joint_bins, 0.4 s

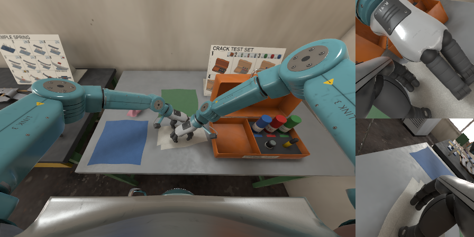R joints 100 12 -144 92 1 14 76, 395 -23 839, 0 3 -100, -13 99 3, 45, tips 15 17 124, 21 77 125, 4 77 125. L joints 83 16 -115 76 112 -26 -40, 469 -12 839, 0 -2 -100, -13 99 -2, 45, tips 15 -17 124, 21 -76 125, 4 -77 125. Torso joints 352. Base. Head 0 54. Camera 126 0 1398, 58 0 -81, 0 -100 0

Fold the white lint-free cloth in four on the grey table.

126 128 128 126 128 128 127 121 128 128 128 128 128 128 128 128 128 127 128 128 127 128 128 127 120 128 128 128 128 128 128 128 128 128 128 128 128 128 128 128
